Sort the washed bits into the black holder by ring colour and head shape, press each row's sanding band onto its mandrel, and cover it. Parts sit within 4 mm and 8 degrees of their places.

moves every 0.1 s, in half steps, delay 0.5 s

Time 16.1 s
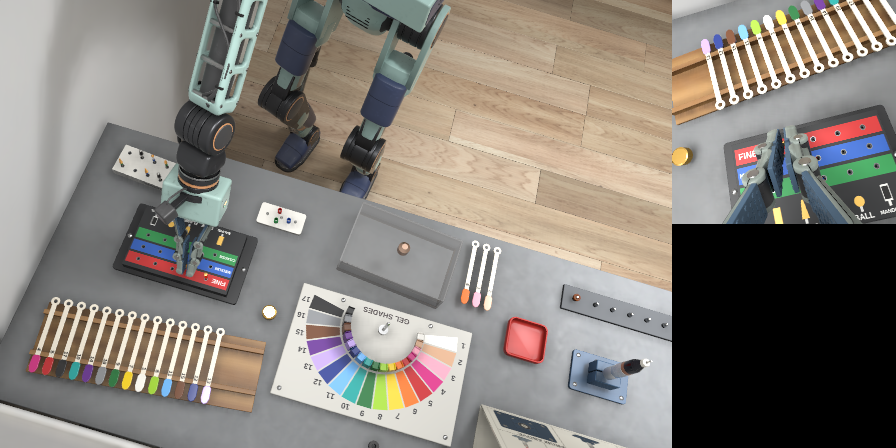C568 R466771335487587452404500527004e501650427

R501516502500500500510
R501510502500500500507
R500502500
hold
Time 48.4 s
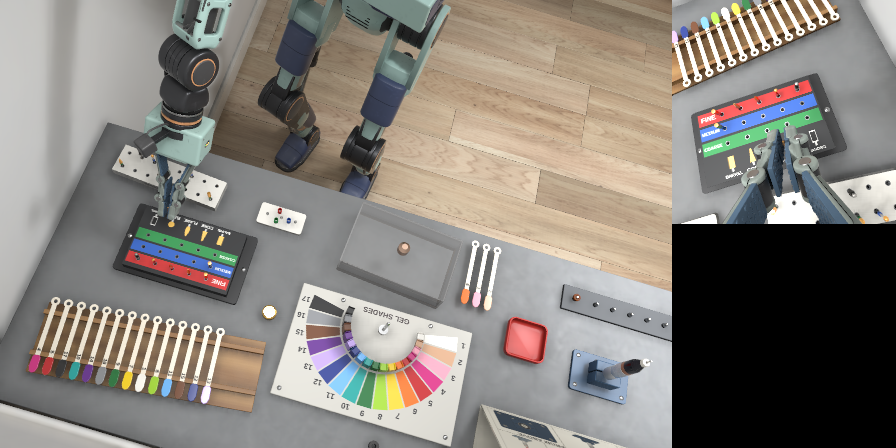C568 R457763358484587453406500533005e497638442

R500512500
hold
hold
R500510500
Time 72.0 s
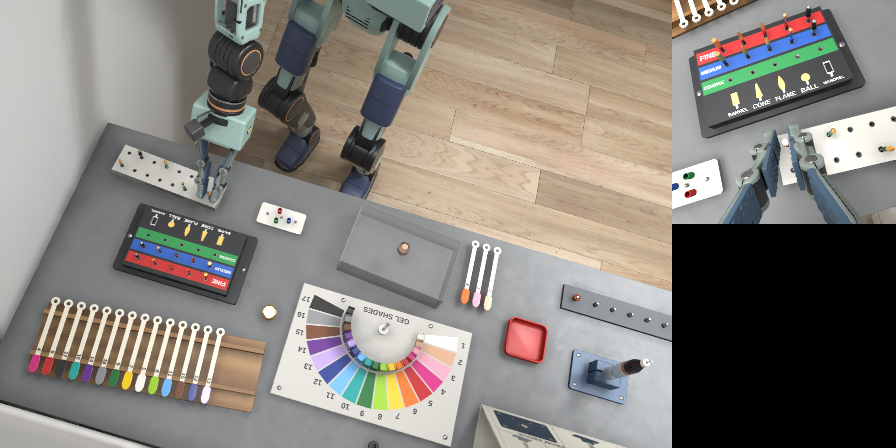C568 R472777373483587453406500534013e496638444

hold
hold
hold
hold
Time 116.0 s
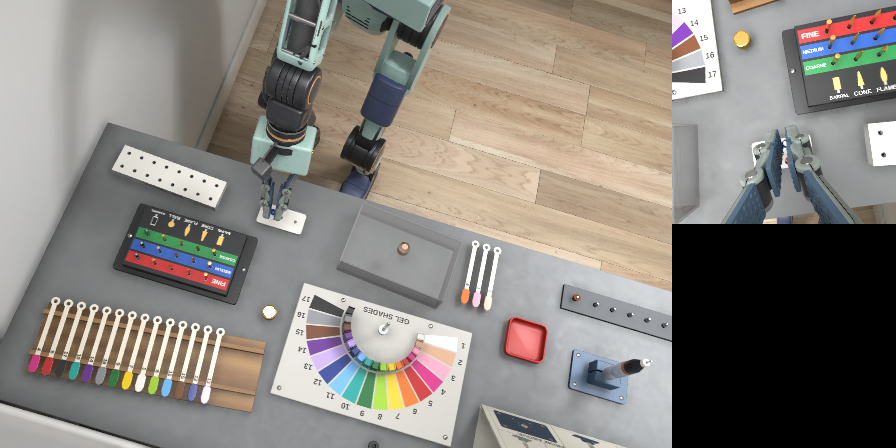C568 R502767361493594467402500519007e522631434

R397502474500504500500
R399502475501504502500
R408504477499504502500
R419510480498504501500
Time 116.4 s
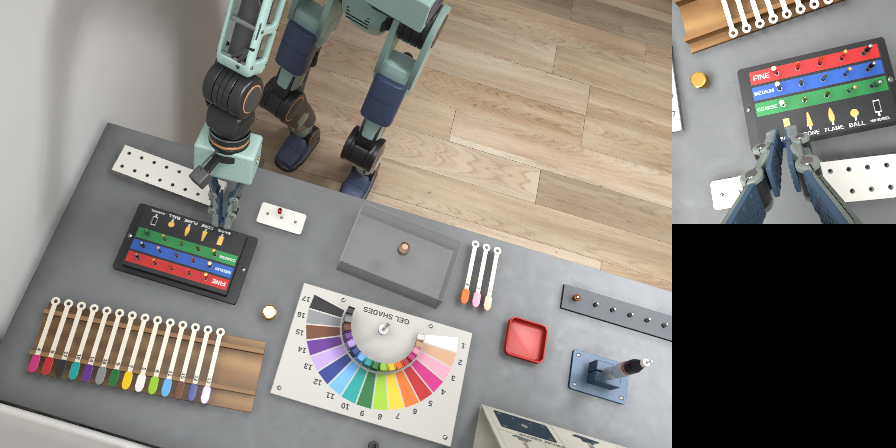C568 R477765355492594467403500523007e510636434

R446514485498504501500
R468516491
R488512495
R496504499
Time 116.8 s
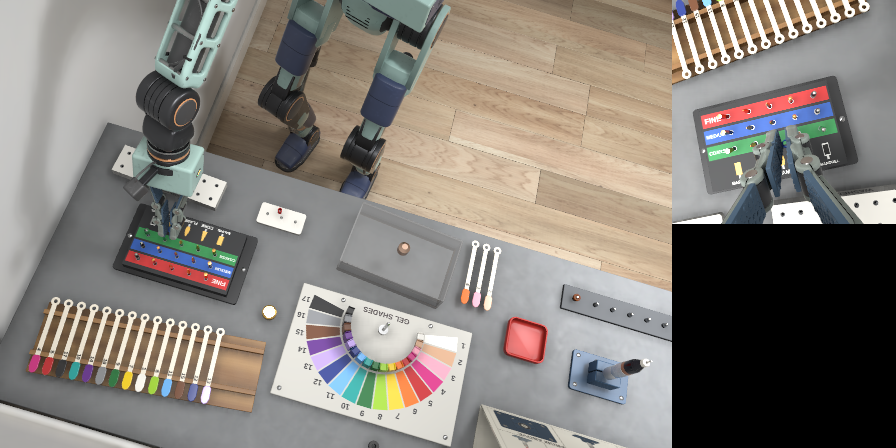C568 R455766349492594468403500525007e499646432

hold
hold
hold
R501506498
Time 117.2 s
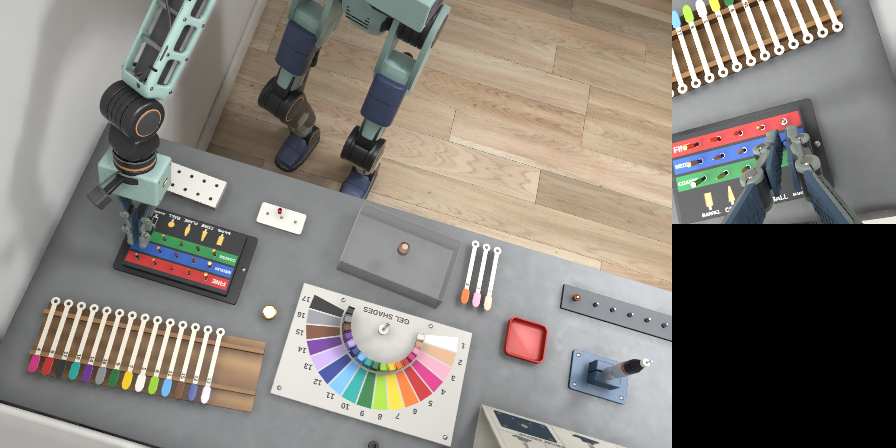C568 R444769346491594467404500527007e492655430

R501512498
R502516499
R500516500
R501514502
R501512502
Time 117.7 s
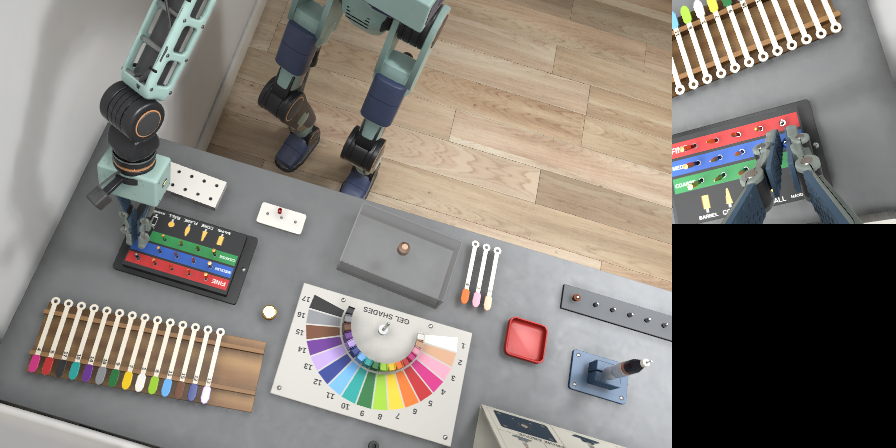C568 R444769346491594467404500527007e492655430

R501508502
hold
hold
hold
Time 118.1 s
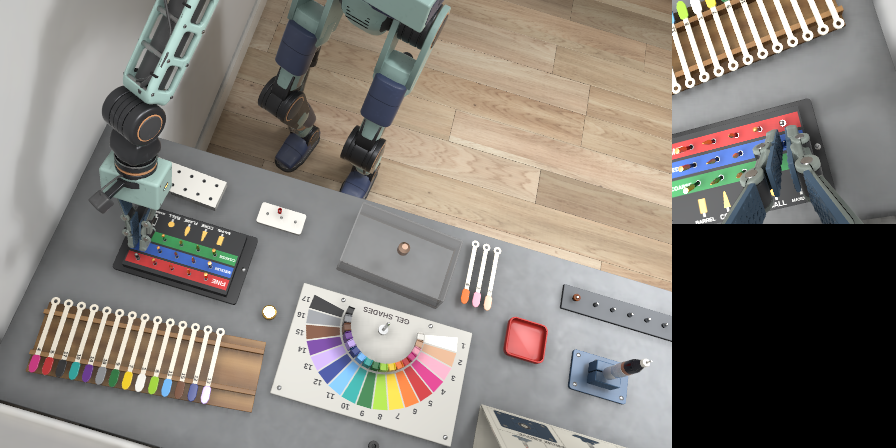C568 R444771346491594467404500527007e492657429

R500506500
R500512500
R500516500
R501520502
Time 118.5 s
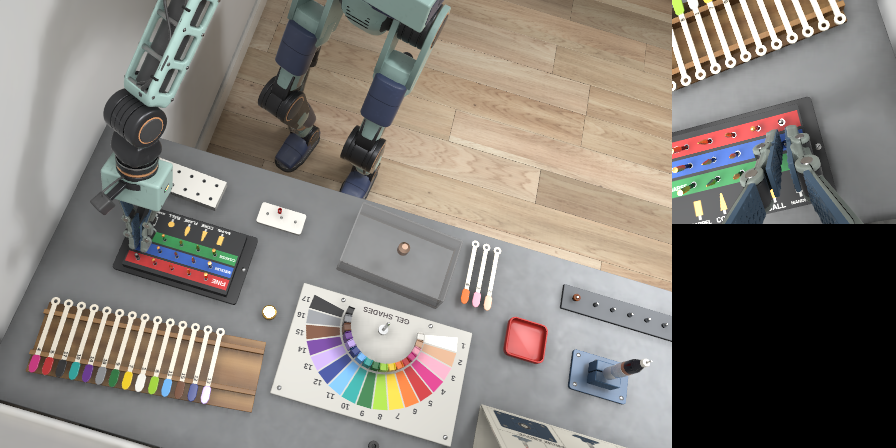C568 R444774346491594467404500527007e491658429

R501526502
R502528501
hold
R502526501
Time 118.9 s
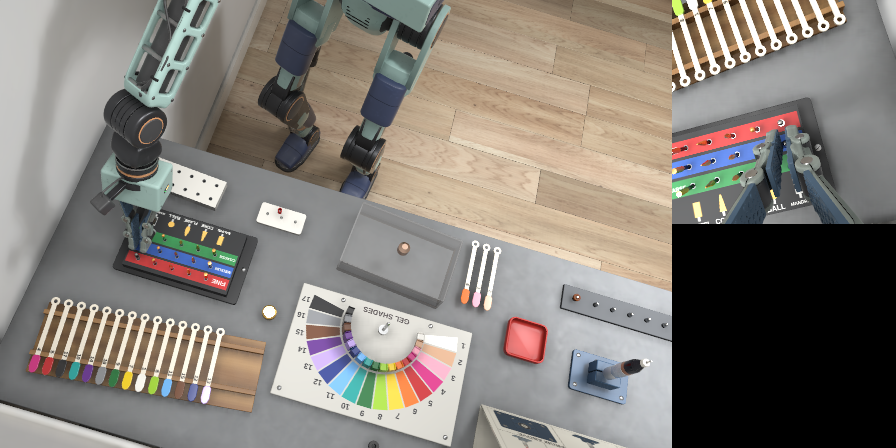C568 R444774346490594467404500527007e491658429

R502516501
R502504501
R502496501
R501490502
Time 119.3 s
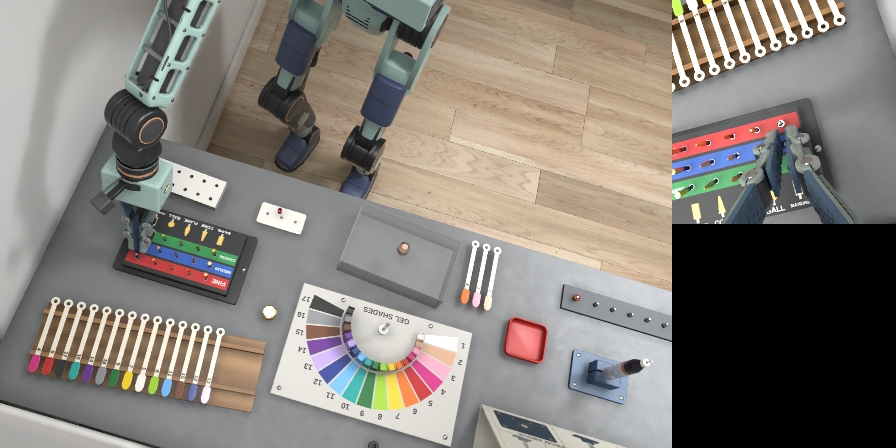C568 R444774346490594466404500527007e491659429

R501490502
hold
R500498500
hold
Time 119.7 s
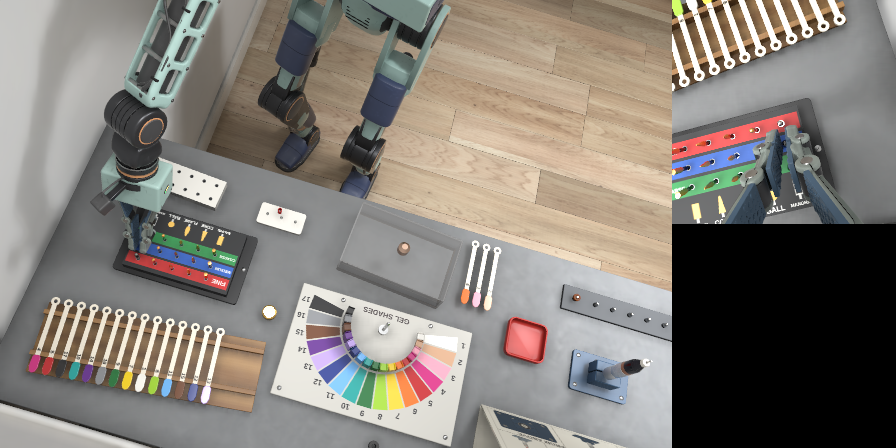C568 R444774346491594467404500527007e491658429

R500500500
R501504502
R501508502500500500510
R500508500500500500506
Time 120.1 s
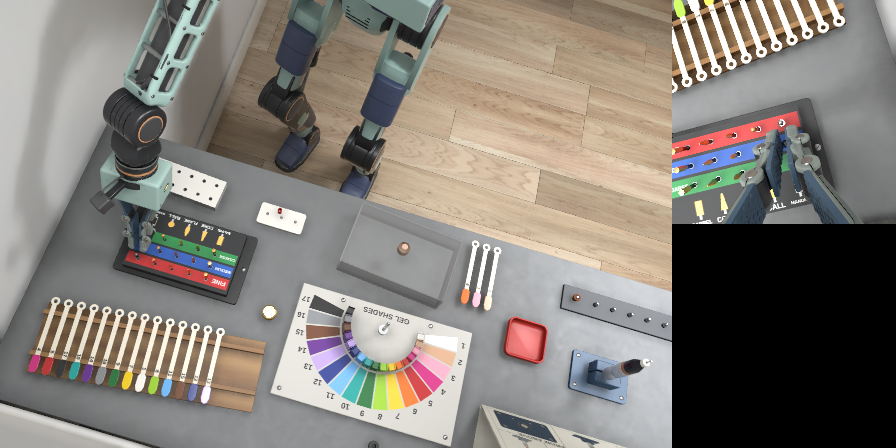C568 R444773346491594467404500527007e491657429

hold
hold
R500496500
R500484500e510490499
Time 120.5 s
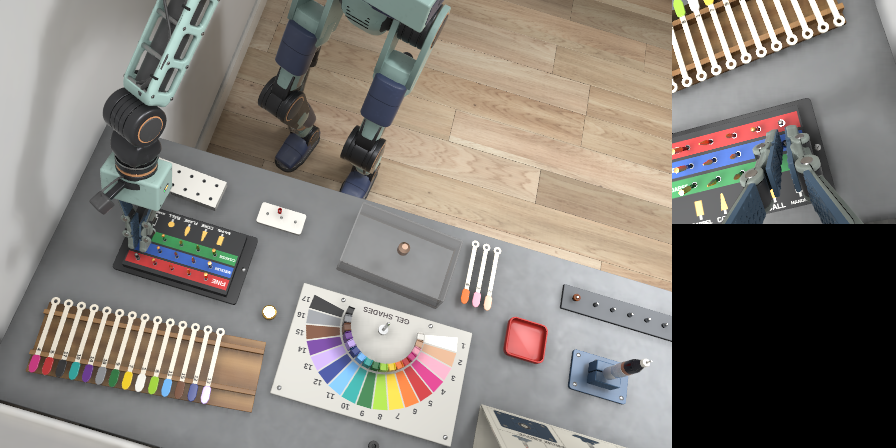C568 R444773346491594467404500527007e491658429

R502468501
R511464503
R523468508
R551478518
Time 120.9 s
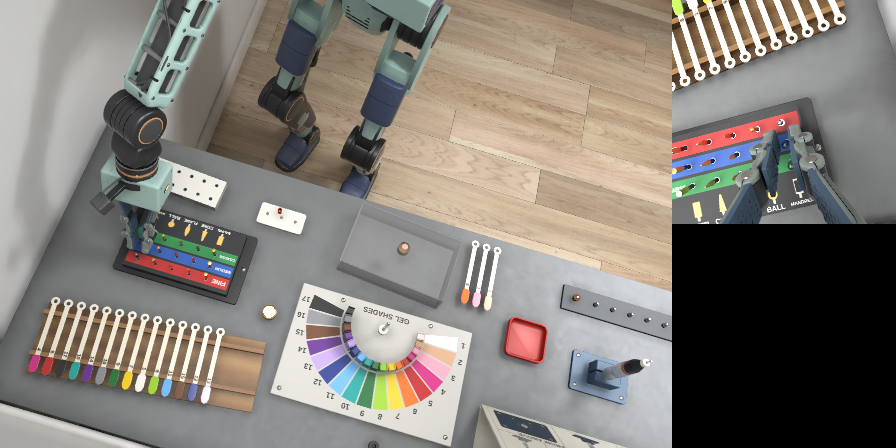C568 R444774346491594467404500527013e491658429

R574486526
R591494532
R595500533
R595502535
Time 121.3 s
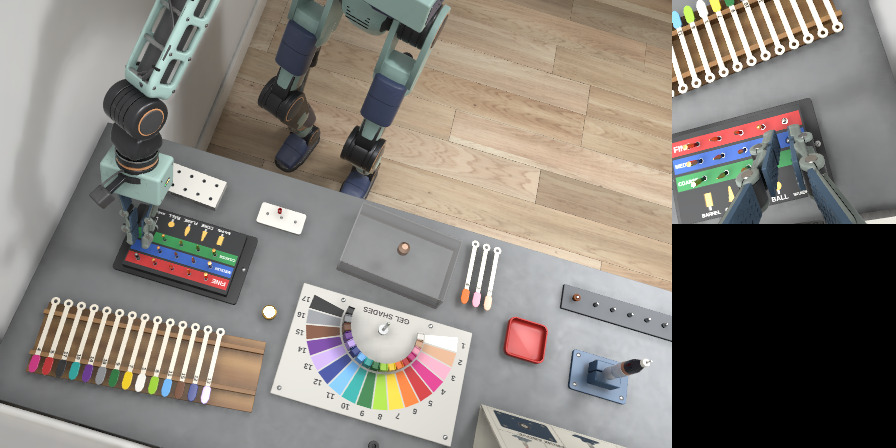C568 R446768347491594467404500527013e494654430

R595504535
R597504534
R595504533
R595506533
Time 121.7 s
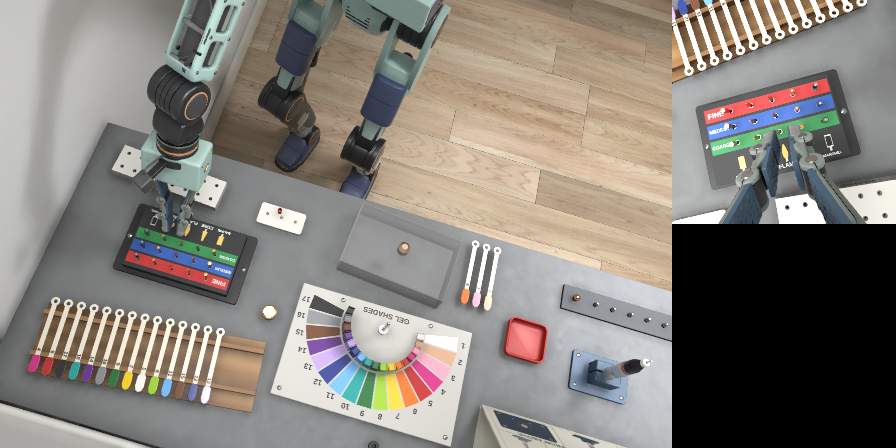C568 R462765353490594467404500527013e501643433

R593510533
R579518527
R561528522
R537538512
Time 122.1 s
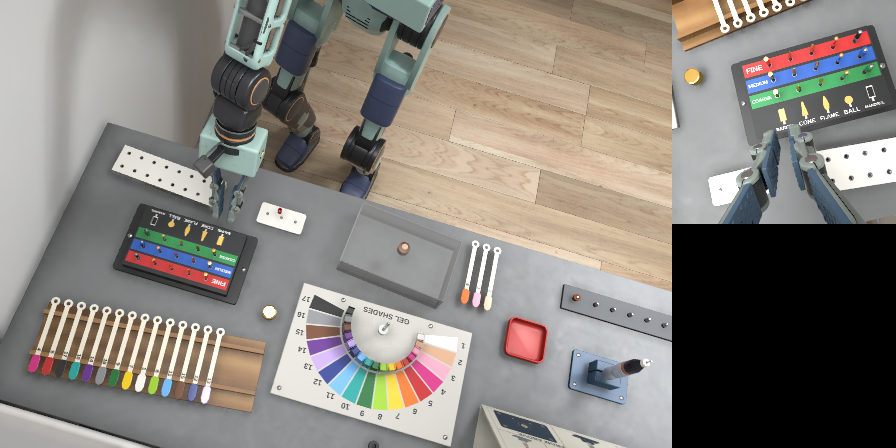C568 R483766360490594467404500527013e513634435

R516542506
R504534501
R500522500
R500510500
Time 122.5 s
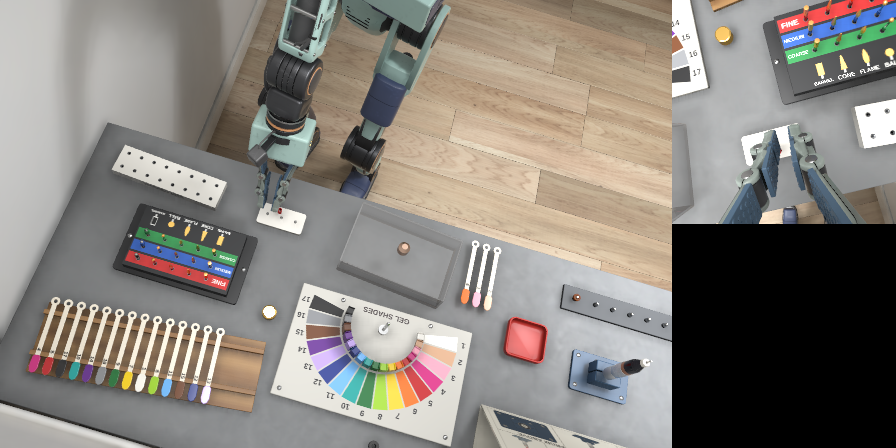C568 R502769367490594467404500527013e524629435

hold
hold
R500510500
R500520500
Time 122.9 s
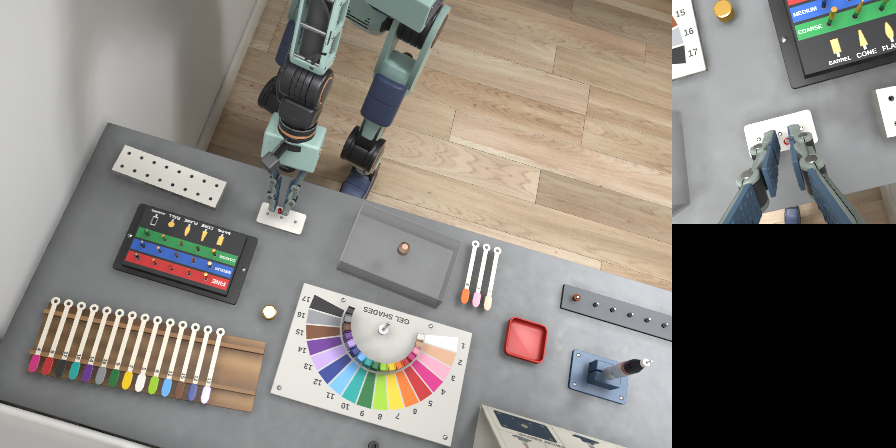C568 R506777368491594467404500527013e525633431

R500520500
R500514500
R500508500
hold
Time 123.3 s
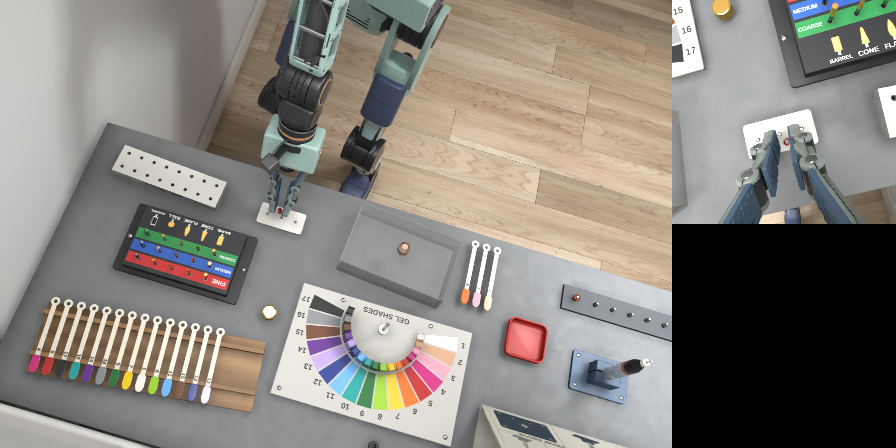C568 R506778368491594467404500527013e524634430

hold
R500500500500500500487
hold
hold
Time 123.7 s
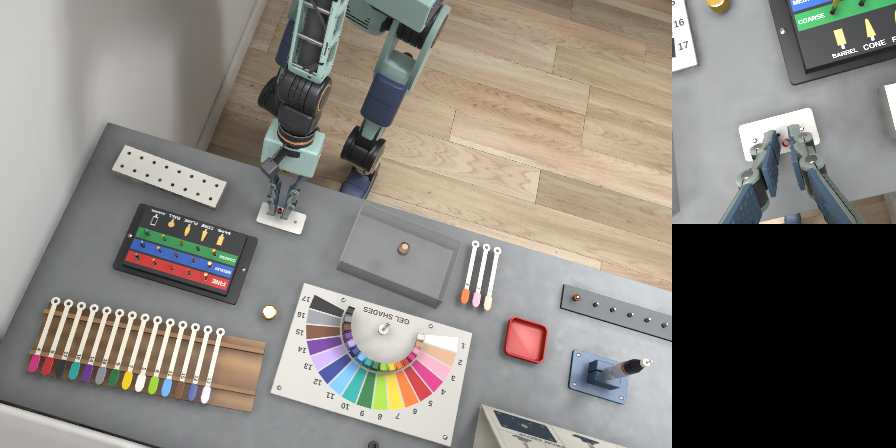C568 R506782368491594467404500527013e523636428

hold
hold
hold
R500496500
R500478500
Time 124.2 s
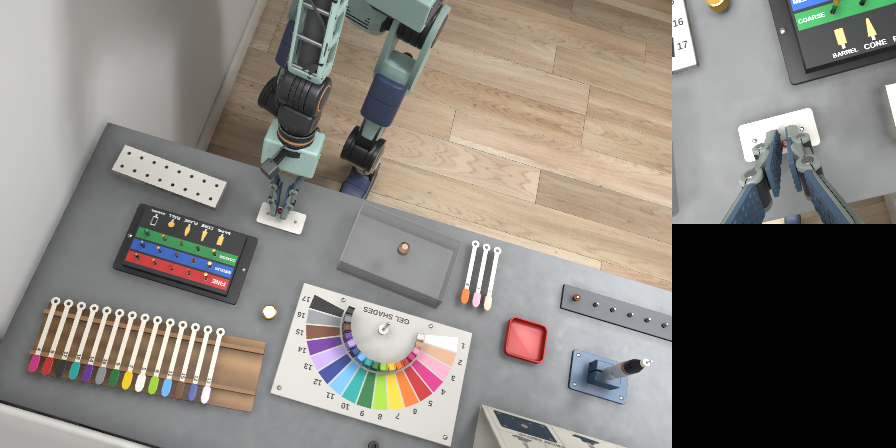C568 R506782368491594467404500527008e523637427

R498458499
R488444495
R476440490
R453450480
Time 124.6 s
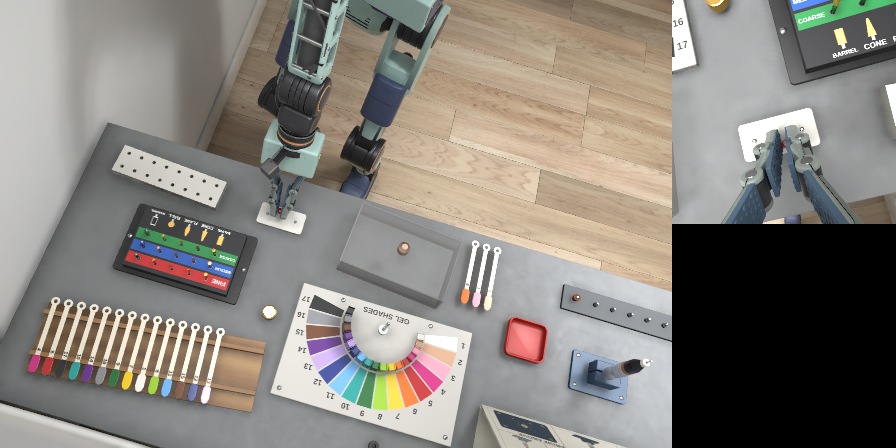C568 R506782368491594467404500527007e523637427

R430464468
R412482461
R402494458
R400500456
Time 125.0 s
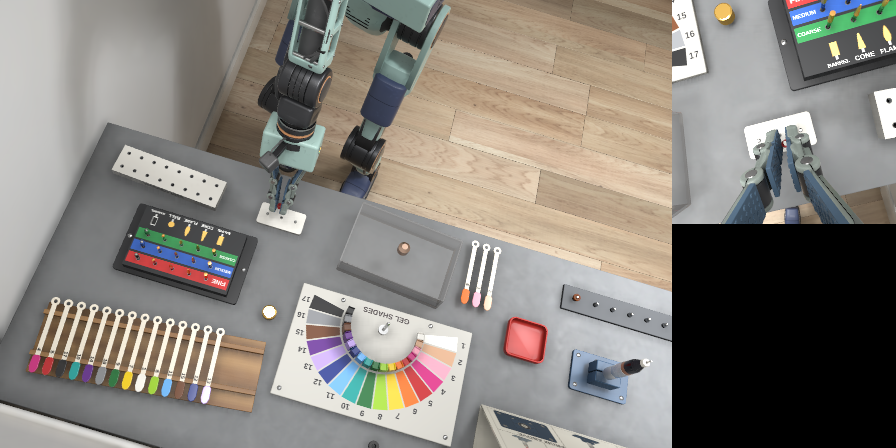C568 R505774367491594467404500527007e525632432

R402500456
R400500456
R400500456
R400502456
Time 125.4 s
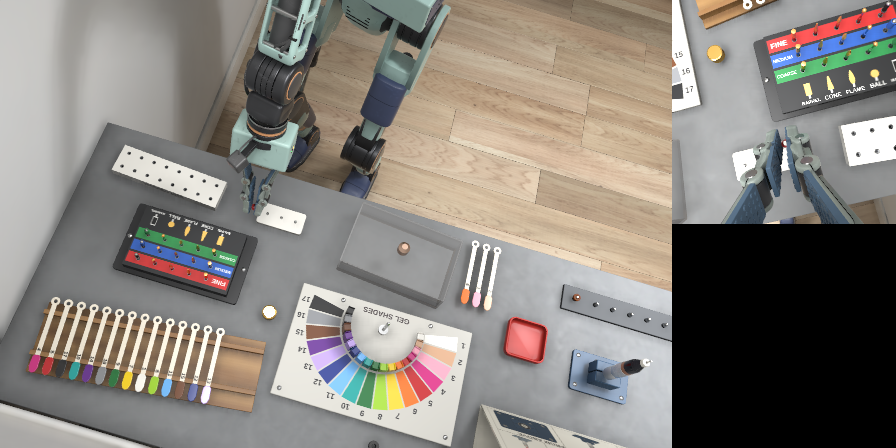C568 R491765361491594468404500527007e518631435

R405504459
R419508465
R435510471
R459514481
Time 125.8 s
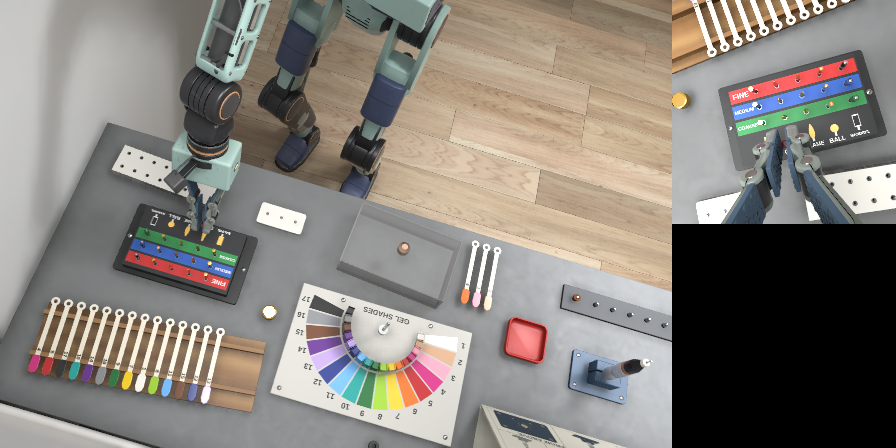C568 R469765352491594468404500527007e506641432

R478514490
R493508496
R498502499
hold
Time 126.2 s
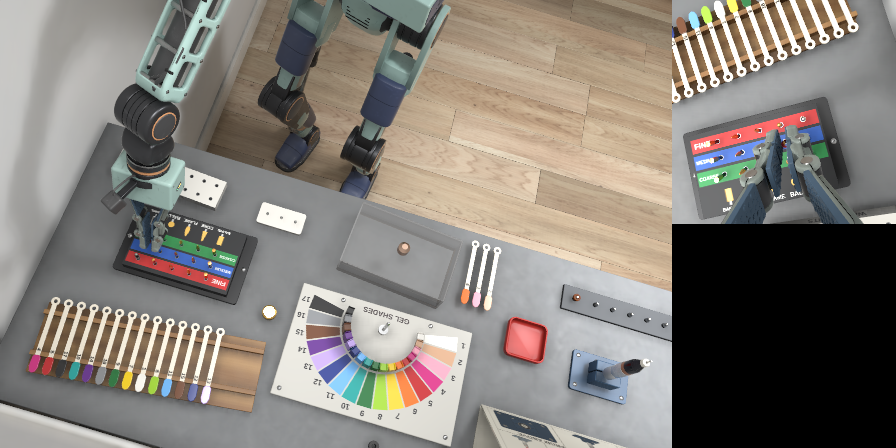C568 R448766343492594468404501527007e495654428

hold
R501506502
R501512502
R501516502
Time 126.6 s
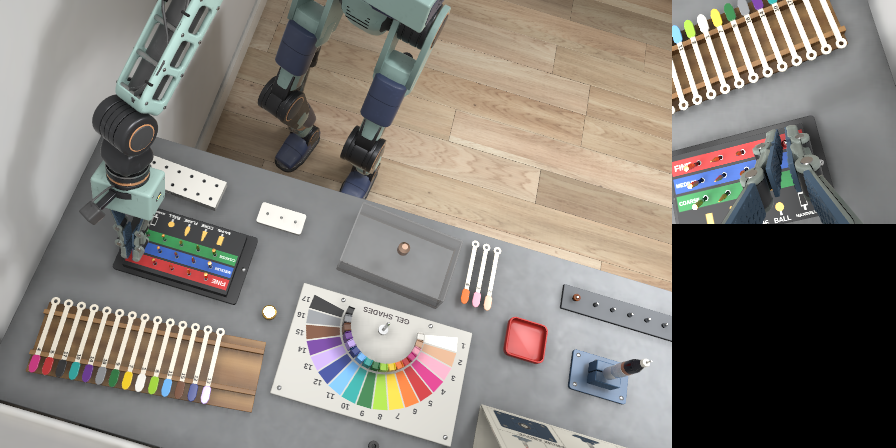C568 R442769340491594467404500527007e492660427

R500514500
R502514499
R499514498
hold
R500502500
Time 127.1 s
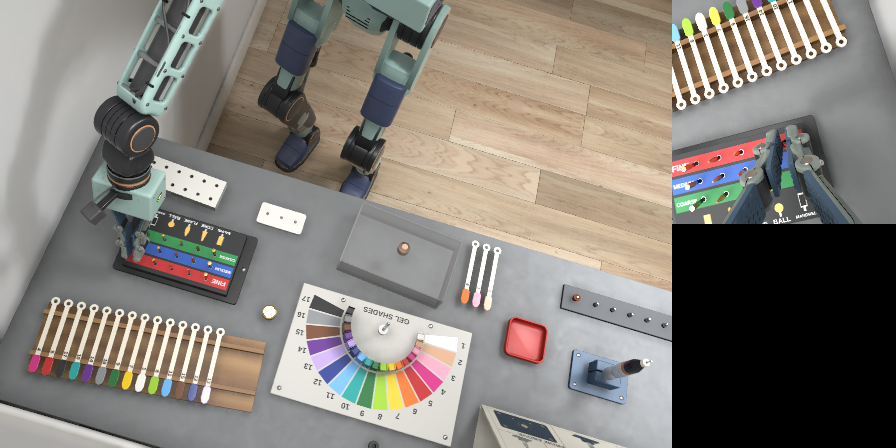C568 R442770340491594467404500527007e492661427

hold
hold
hold
R500506500
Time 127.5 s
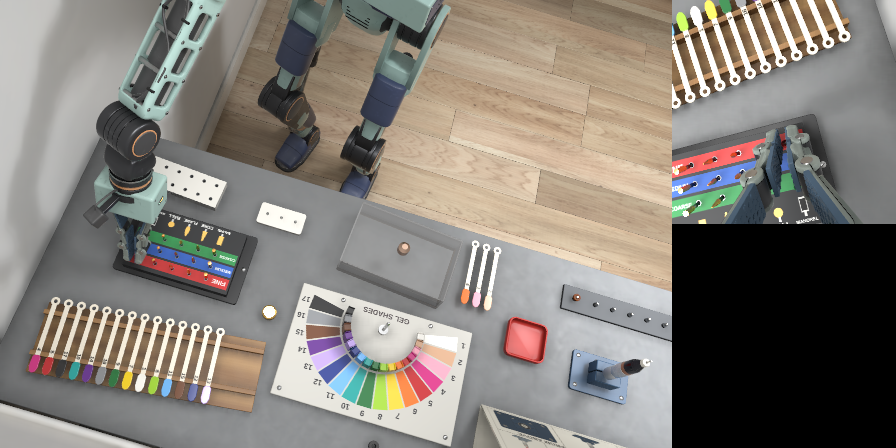C568 R442773340491594467404500527007e492663426

R500512500
R500514500
R501520502
R501524502
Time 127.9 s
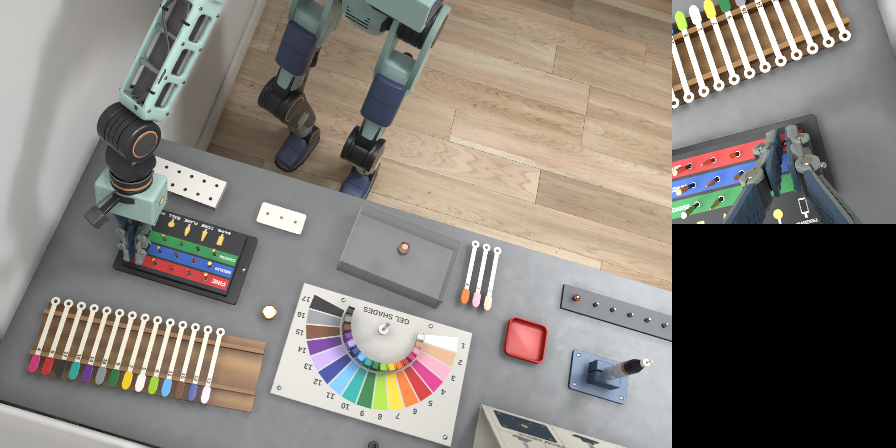C568 R442774340491594467404500527007e492663426

R501528502
hold
R503526503
R503514503
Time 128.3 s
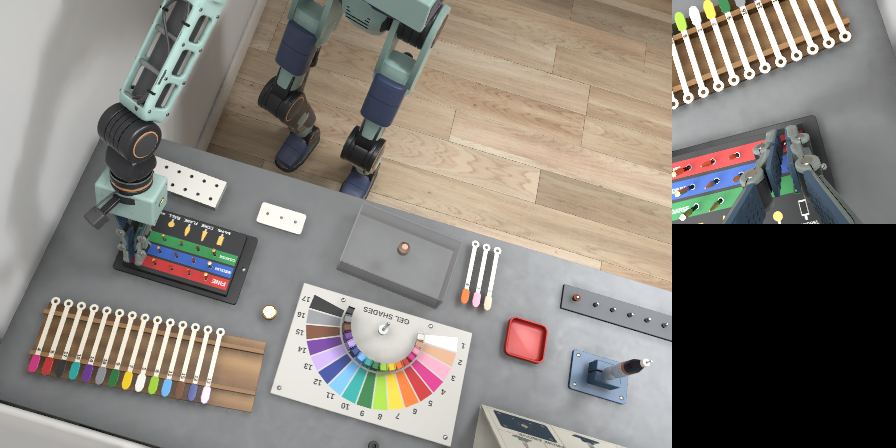C568 R442774340490594466404500527007e492663426

R503502503
R503494503
R501490502
R501490502
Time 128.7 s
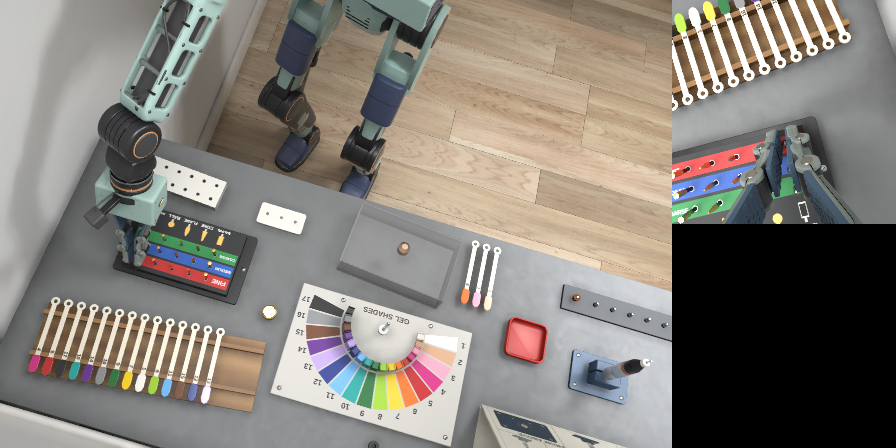C568 R442774340490593466404500527007e491664426

hold
hold
R500504500
R500508500502500499510
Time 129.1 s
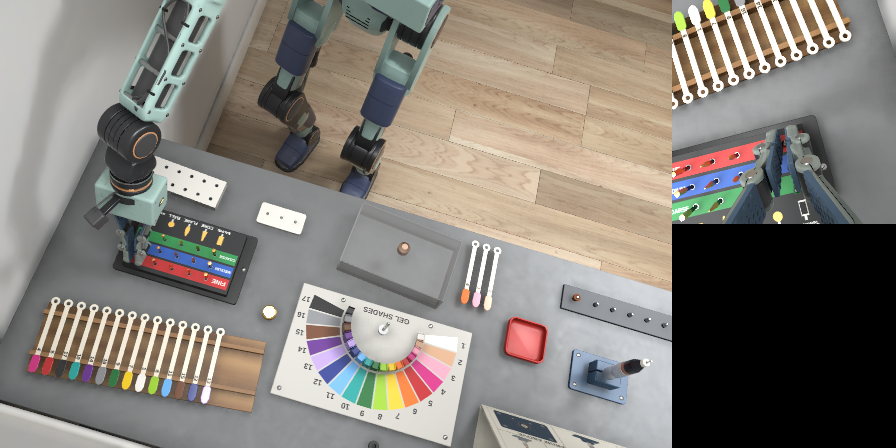C568 R442774340491594467404500527007e492663426

R500506500502500499506
R500502500
hold
R500498500
